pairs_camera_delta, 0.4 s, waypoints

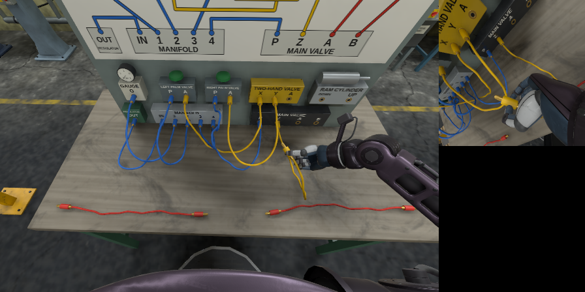R 184 23 540, -95 7 30, 31 12 94, 5, tips 14 25 91, 15 46 94, 5 38 52, -9 37 47, -18 35 42. Base. Head 2 56. Camera 1445, 0 -56 -83

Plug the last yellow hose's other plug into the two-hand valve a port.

position x=+29 y=-49 z=+17 rotation rx=-9.3 ry=+6.9 rz=+13.8 grip=-5 thumb thumb_x=+3 thumb_y=+22 thumb_z=-13 index index_x=+7 index_y=-26 index_z=-25 middle middle_x=+0 middle_y=+0 middle_z=-1 ring ring_x=+0 ring_y=+0 ring_z=+0 little little_x=+1 little_y=-1 little_z=+1 | base forward=+0 left=+0 turn_left=+0.0
